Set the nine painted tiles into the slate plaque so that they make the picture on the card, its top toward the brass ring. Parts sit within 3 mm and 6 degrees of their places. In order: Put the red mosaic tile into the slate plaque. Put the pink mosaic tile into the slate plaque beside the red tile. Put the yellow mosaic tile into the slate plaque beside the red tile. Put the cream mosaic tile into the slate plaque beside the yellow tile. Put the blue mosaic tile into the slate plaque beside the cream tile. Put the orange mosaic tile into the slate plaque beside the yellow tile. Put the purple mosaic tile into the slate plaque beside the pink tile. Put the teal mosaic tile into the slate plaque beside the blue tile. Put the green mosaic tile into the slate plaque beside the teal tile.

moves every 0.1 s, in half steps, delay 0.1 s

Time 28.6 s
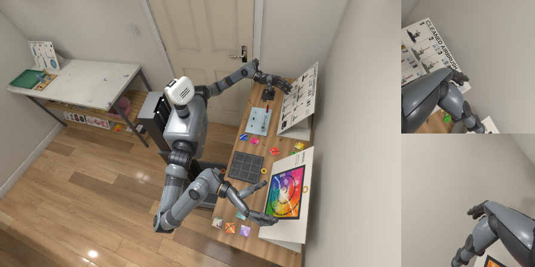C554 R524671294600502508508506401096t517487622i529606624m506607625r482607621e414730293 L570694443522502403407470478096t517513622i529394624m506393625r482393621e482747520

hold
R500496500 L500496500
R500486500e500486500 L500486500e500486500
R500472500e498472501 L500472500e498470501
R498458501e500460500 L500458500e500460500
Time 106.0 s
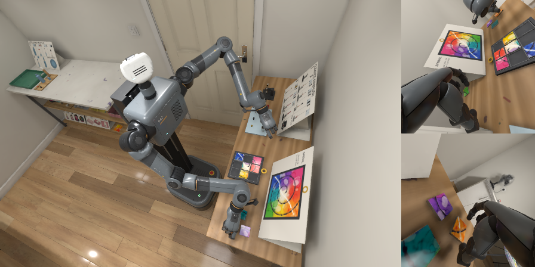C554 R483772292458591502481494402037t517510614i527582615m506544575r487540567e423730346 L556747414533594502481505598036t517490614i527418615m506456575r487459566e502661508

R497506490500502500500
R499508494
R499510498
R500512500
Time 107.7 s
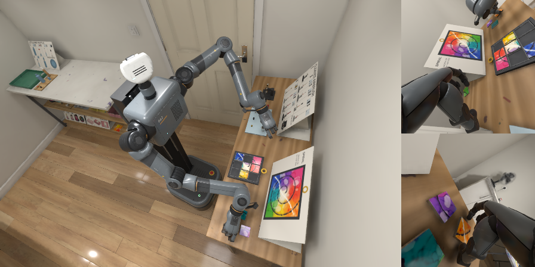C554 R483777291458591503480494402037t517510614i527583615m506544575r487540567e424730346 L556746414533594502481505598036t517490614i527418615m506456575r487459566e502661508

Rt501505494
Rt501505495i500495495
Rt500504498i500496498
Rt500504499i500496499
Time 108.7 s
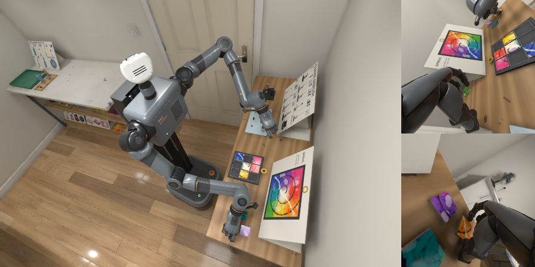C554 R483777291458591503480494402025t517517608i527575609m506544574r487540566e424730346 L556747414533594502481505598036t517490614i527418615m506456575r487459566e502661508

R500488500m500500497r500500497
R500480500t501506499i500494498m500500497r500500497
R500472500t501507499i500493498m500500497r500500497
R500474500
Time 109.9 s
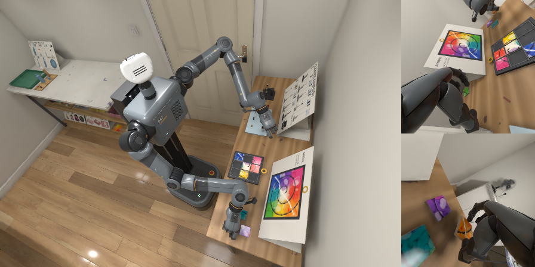C554 R484770292458591498491494401025t517518608i526574609m506544564r487541558e421731345 L556747414533594502481505598036t517490614i527418615m506456575r487459566e502661508

R517490530500464500500
R518492531500464500500
R518494531500464500500
R518496531502462499500
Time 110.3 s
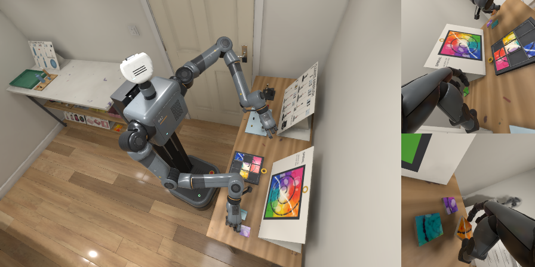C554 R487768297460591489513494401026t517518608i526574609m506545564r487542557e416734347 L556747414533594502481505598036t517490614i527418615m506456575r487459566e502661508

R518498531502462499500
R518498531500462500500
R518498531500462500500
R518498531500464500500e471506492
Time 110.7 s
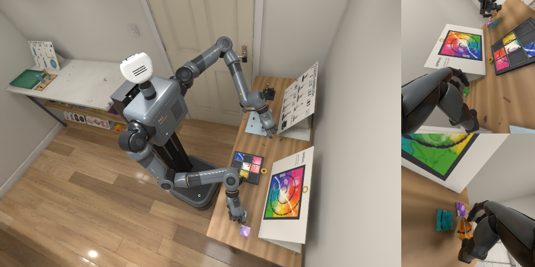C554 R491767303464591478541494409026t517518608i526574609m506545564r487542557e410737347 L556747414533594502481505598036t517490614i527418615m506456575r487459566e502661508

R518498531502464499500e472504489
R518500531502464499500
R518498531500462500500
R518498531500462500500
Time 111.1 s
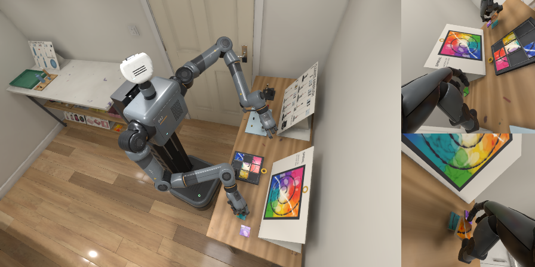C554 R496767311473591468567494426026t517518608i526574609m506545564r487542557e404738346 L556746414533594502481505598036t517490614i527418615m506456575r487459566e502661508

R518500531502464499500
R518500531502464499500
R518500531501462497500
R519500533499462498500
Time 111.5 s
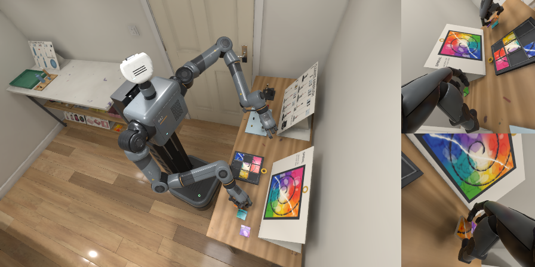C554 R500767316481591463583494444026t517518608i526574609m506545564r487542557e400738344 L556747414533594502481505598036t517490614i527418615m506456575r487459566e502661508

R518498531500462500500
R518498531502462499500
R518500531502464499500
R519502533500464500500
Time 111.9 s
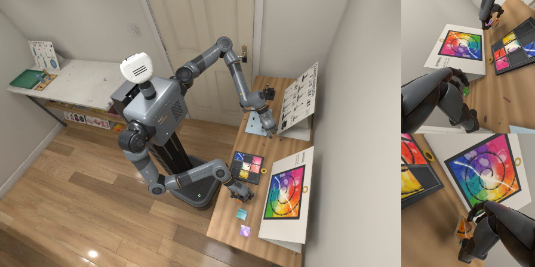C554 R505766324495591459596494473026t517518608i526574609m506545564r487542557e397737341 L556747414533594502481505598036t517490614i527418615m506456575r487459566e502661508

R518502531500462500500
R519500533502462499500e493488472
R518500531502462499500
R518500531502462499500
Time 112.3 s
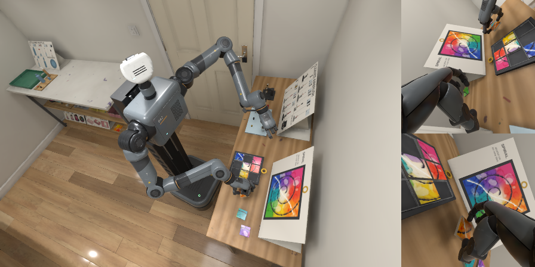C554 R509767331506591459600494501026t517518608i526574609m506545564r487542557e395736337 L556747414533594502481505598036t517490614i527418615m506456575r487459566e502661508

R518502531502464499500
R518502531500464500500
R519502533500462500500
R518502531502462499500
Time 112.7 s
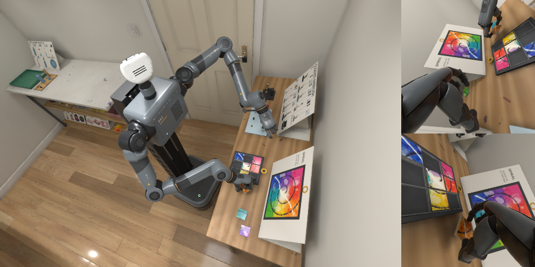C554 R513767337516591461597494524026t517518608i526574609m506545564r487542557e396733332 L556746414533594502481505598036t517490614i527418615m506456575r487459566e502661508

R518502531502462499500
R517502530500462500500
R518504531500462500500
R518504531502464499500
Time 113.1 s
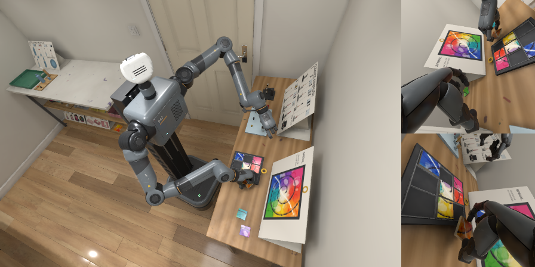C554 R518768345527591468584494554026t517518608i526574609m506545564r487542557e399728326 L556746414533594502481505598036t517490614i527418615m506456575r487459566e502661508

R518504531503464501500
R518506531501462502500
R517508530500462500500
R515508526502466499500
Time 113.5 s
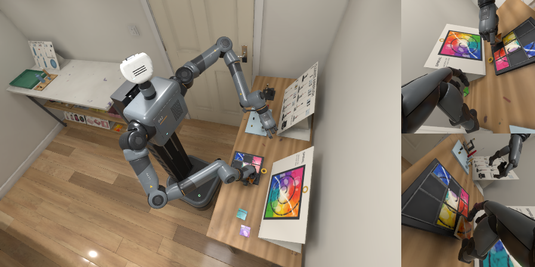C554 R522769353535591477566494575026t517518608i526574609m506545564r487542557e405722320 L556747414533594502481505598036t517490614i527418615m506456575r487459566e502661508

R513508522502472499500
R509508518500478500500
R506506513501484502500
R504502507
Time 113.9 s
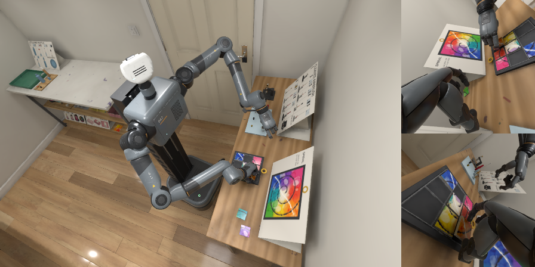C554 R525771357539591483551494586026t517518608i526574609m506545564r487542557e412717317 L556747414533594502481505598036t517490614i527418615m506456575r487459566e502661508

R502498504502498499500
R498500501
hold
hold
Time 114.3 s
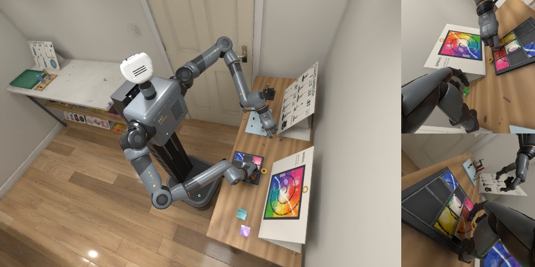C554 R525771358539591486548493587026t517518608i526574609m506545564r487542557e413716317 L556747414533594502481505598036t517490614i527418615m506456575r487459566e502661508

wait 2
R507502492502498504500
R513502485504496507500
R512506488
R505510496
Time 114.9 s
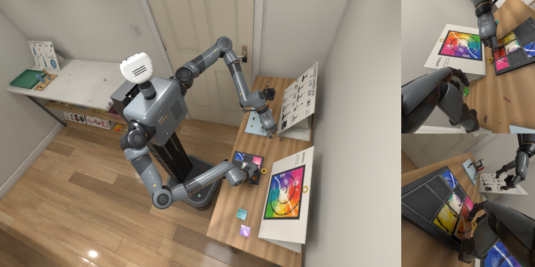C554 R527772357537592487547493588026t517518608i526574609m506545564r487542557e415714317 L556746414533594502481505598036t517490614i527418615m506456575r487459566e502661508

R500512500
R498508501t501506499i499494498r500501500
R498504501t501502500i500498500
Rt500499500i500501500r500499500
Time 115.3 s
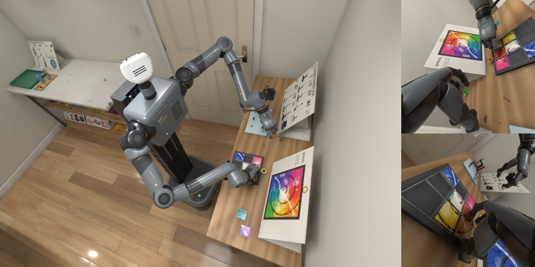C554 R527774356537592488547493588026t517518608i526574609m506545564r487542557e416714317 L556747414533594502481505598036t517490614i527418615m506456575r487459566e502661508

Rt500498500i500502500r500499500
Ri500503500
Rt500497500i501503500
Rt500497501i500503501
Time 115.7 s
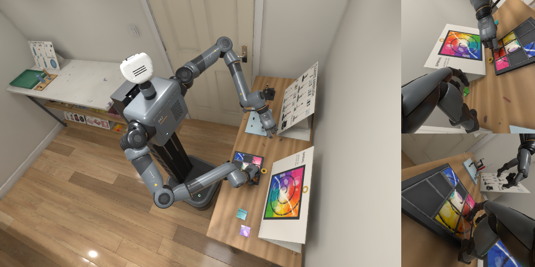C554 R527774356537592488547493588028t517516608i527576609m506545564r487542557e416714318 L556747414533594502481505598036t517490614i527418615m506456575r487459566e502661508

Rt500498501i500503501
Ri500503500
hold
R500500500
R500492500
R499480498t500497503i500505505m500500502r500500502
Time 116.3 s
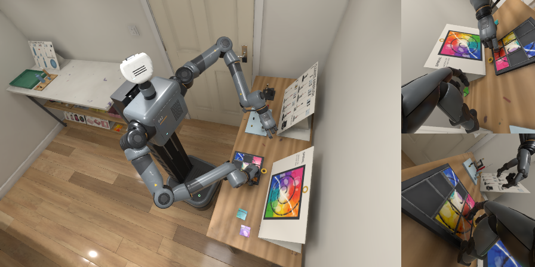C554 R527774356537592488547493588032t517514609i527579609m506545564r487542557e416714317 L556747414533594502481505598036t517490614i527418615m506456575r487459566e502661508

R497470486t500496505i500504506m500499505r500499505
R491468469i500502505m500498507r500498506
R483474442500498500500m500499507r500499506
R476484420m500500506r500500505
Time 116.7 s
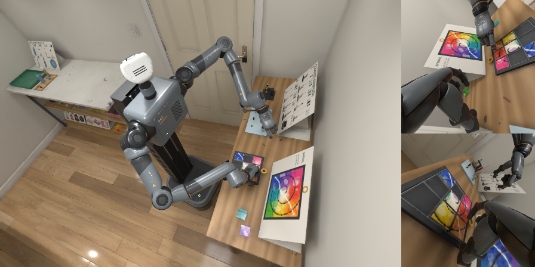C554 R527769354537592488547493588037t517511613i527584614m506544567r487541560e414712315 L556747414533594502481505598036t517490614i527418615m506456575r487459566e502661508

R471492405499498498500
R468498398499498498500r500500502
R467500396499498498500m500500501
R469500395m500500501
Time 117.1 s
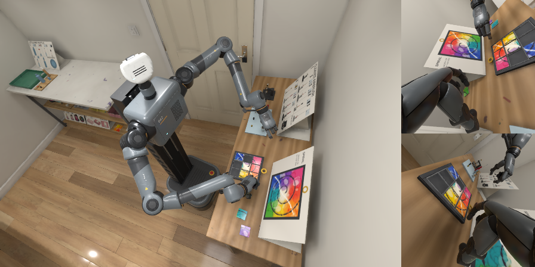C554 R520766334538592488545493589037t517510614i527583615m506544574r487540566e407707308 L556747414533594502481505598036t517490614i527418615m506456575r487459566e502661508

R469502395498498501500
R469504395498496501500
R469506397499496498500e491486491
R469508400
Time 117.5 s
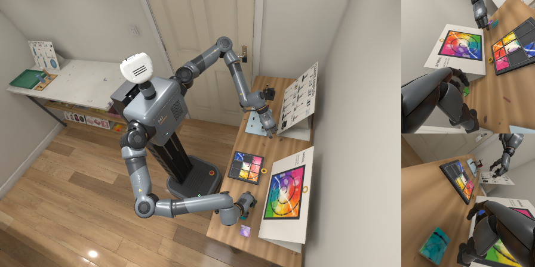C554 R514767311539591488544494590037t517510614i527583615m506544575r487540566e402704305 L556746414533594502481505598036t517490614i527418615m506456575r487459566e502661508

R473510409497498499500
R476514423
R483514444
R488514461500500500500
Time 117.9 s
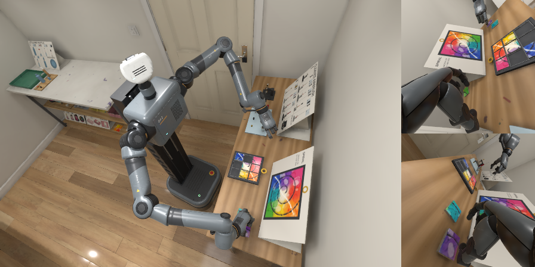C554 R508769292540591488542494591037t517510614i527583615m506544575r487540566e402703305 L556746413533594502481505598036t517490614i527418615m506456575r487459566e502661508

R493510481
hold
hold
hold
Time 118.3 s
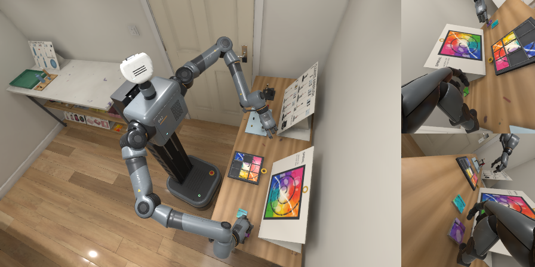C554 R506771287540591488542494591037t517510614i527583615m506544575r487540566e403703305 L556747414533594502481505598036t517490614i527418615m506456575r487459566e502661508

hold
R500506500500504500500
R500512500500506500500
R499520503500506500500
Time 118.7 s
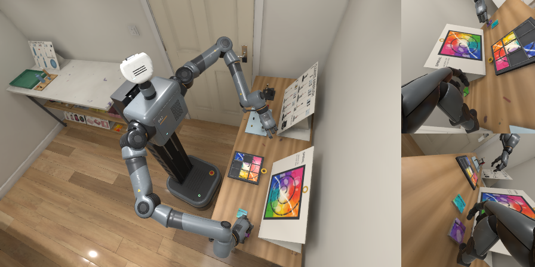C554 R506772287540591487543494590037t517510614i527583615m506544575r487540566e403703305 L556747414533594502481505598036t517490614i527418615m506456575r487459566e502661508

R498524501
R500522500
R502514499
hold
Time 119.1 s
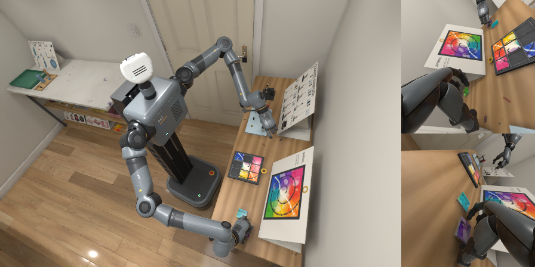C554 R506776287540591486545494589037t517510614i527583615m506544575r487540566e403705307 L556746414533594502481505598036t517490614i527418615m506456575r487459566e502661508

hold
hold
Rt501505494i500495494
hold
Ri500495495
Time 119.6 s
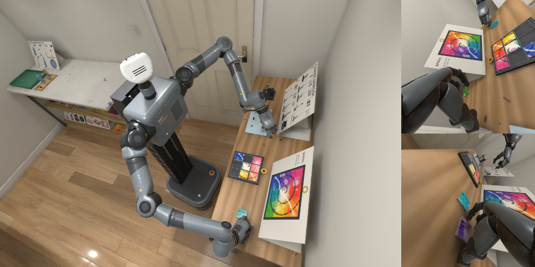C554 R506777287540591486545494589033t517512611i527580612m506544575r487540566e404705307 L556747414533594502481505598036t517490614i527418615m506456575r487459566e502661508

Rt500504498i500496498
Rt500505499i500496499
Ri500495500
Rt500504500i500495500
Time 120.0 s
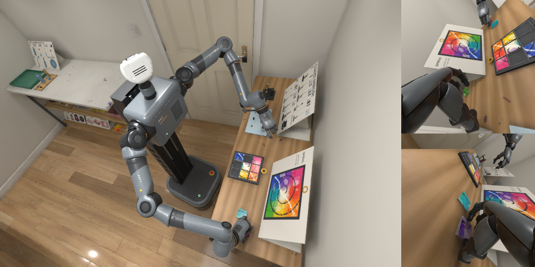C554 R506777287540591486545494589026t518517608i527575609m506544575r487540566e404706307 L556746414533594502481505598036t517490614i527418615m506456575r487459566e502661508

Rt500501500i500498500
Rt500504499i500496498m500500498r500500498
Rt500507498i499494497m500500497r500500497
hold
Rt501508498i500492498m500500497r500500497
R500496500m500500497r500500497
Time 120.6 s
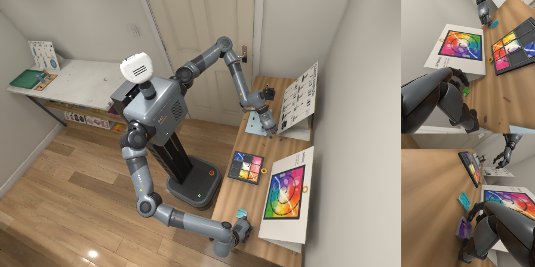C554 R506777287540591486545494589025t517517608i527575609m506544572r487540564e404706307 L556747414533594502481505598036t517490614i527418615m506456575r487459566e502661508

R500488500m500500497
R502480508m500500497r500500497
R503476521
R504474540m500500497r500501497e479488488
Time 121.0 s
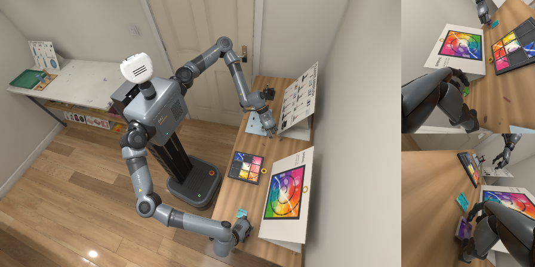C554 R506775287540591486545494589025t517518608i526575609m506544569r487540561e403705306 L556747414533594502481505598036t517490614i527418615m506456575r487459566e502661508

R508476563e477488489
R513480581m500500497
R516484592r500501499
R517486599
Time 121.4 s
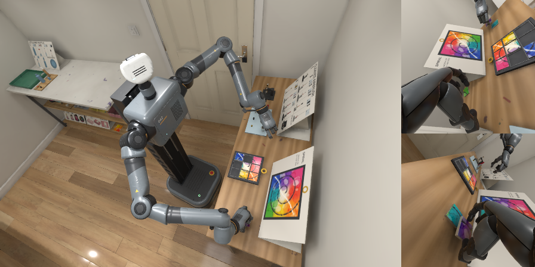C554 R508769300540591486545494589025t517518608i526575609m506544566r487541558e398703304 L556746413533594502481505598036t517490614i527418615m506456575r487459566e502661508

R517488603m500501499r500501499
R517492603
R517494603500502500500
R518494600
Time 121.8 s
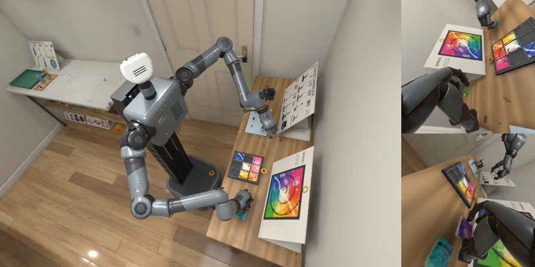C554 R511767318540591486545494589025t517518608i526575609m506544564r487542557e398704305 L556747414533594502481505598036t517490614i527418615m506456575r487459566e502661508

R518496600
R517498603
R517500603
R516500601
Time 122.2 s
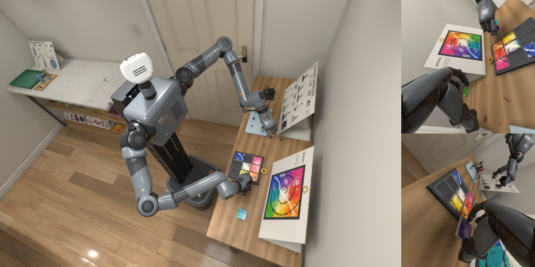C554 R516766343539591485546494589026t517518608i526575609m506545564r486542557e403709309 L556747414533594502481505598036t517490614i527418615m506456575r487459566e502661508

R517502603
R516502601499502498500
R516504601
R514504593
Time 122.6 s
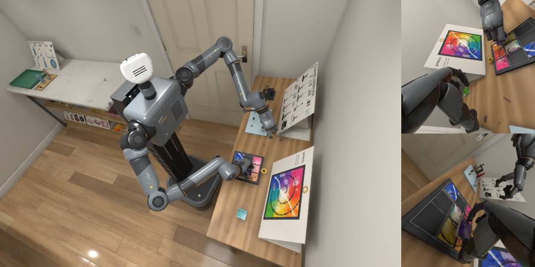C554 R519767362539591485546494588026t517518608i526575609m506545564r486542557e409717317 L556747414533594502481505598036t517490614i527418615m506456575r487459566e502661508

R514508582
R511510564
R508510547
R505508529
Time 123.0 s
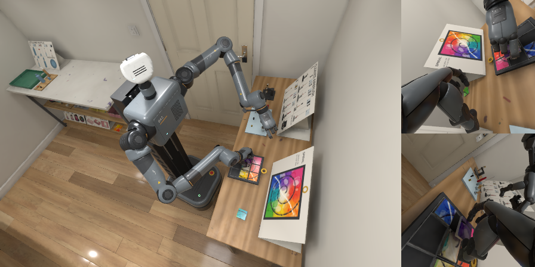C554 R522768381539591485547494588026t517518608i526575609m506545564r486542557e416723326 L556747414533594502481505598036t517490614i527418615m506456575r487459566e502661508

hold
hold
hold
hold
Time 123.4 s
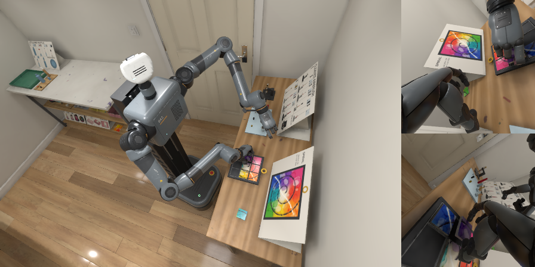C554 R523770386540591485547494588026t517518608i526575609m506545564r486542557e417724329 L556747414533594502481505598036t517490614i527418615m506456575r487459566e502661508

hold
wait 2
R502506499505504502500
R503512496509506505500
R501516497
